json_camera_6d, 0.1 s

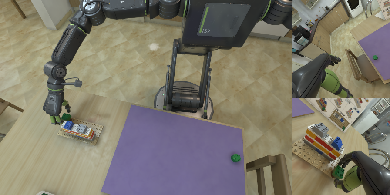R -376 85 765, -1 53 85, -25 82 -52, 41, tips 15 19 124, 24 75 125, 6 75 125, -10 40 58, -22 39 53. L 550 25 491, 1 53 85, 11 -84 53, 96, tips 15 12 123, 21 -106 124, 4 -106 125, -13 -107 122, -28 -104 102. Base. Camera 738, -1 -53 -85
{"right": {"position": [-0.376, 0.085, 0.765], "rotation": [0.967, 0.220, -0.125, -0.253, 0.817, -0.518], "gripper": 0.041, "thumb": [0.015, 0.019, 0.124], "index": [0.024, 0.075, 0.125], "middle": [0.006, 0.075, 0.125], "ring": [-0.010, 0.040, 0.058], "little": [-0.022, 0.039, 0.053]}, "left": {"position": [0.550, 0.025, 0.491], "rotation": [-0.994, -0.092, 0.063, 0.111, -0.842, 0.528], "gripper": 0.096, "thumb": [0.015, 0.012, 0.123], "index": [0.021, -0.106, 0.124], "middle": [0.004, -0.106, 0.125], "ring": [-0.013, -0.107, 0.122], "little": [-0.028, -0.104, 0.102]}, "base": [0.000, 0.000, 0.000]}

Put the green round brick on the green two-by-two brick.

{"right": {"position": [-0.366, 0.072, 0.755], "rotation": [0.967, 0.220, -0.126, -0.253, 0.817, -0.519], "gripper": 0.040, "thumb": [0.015, 0.019, 0.124], "index": [0.024, 0.074, 0.125], "middle": [0.006, 0.074, 0.125], "ring": [-0.010, 0.041, 0.063], "little": [-0.021, 0.039, 0.056]}, "left": {"position": [0.550, 0.025, 0.491], "rotation": [-0.994, -0.092, 0.063, 0.112, -0.842, 0.528], "gripper": 0.096, "thumb": [0.015, 0.012, 0.123], "index": [0.021, -0.106, 0.124], "middle": [0.004, -0.106, 0.125], "ring": [-0.013, -0.107, 0.122], "little": [-0.028, -0.104, 0.102]}, "base": [0.000, 0.000, 0.000]}
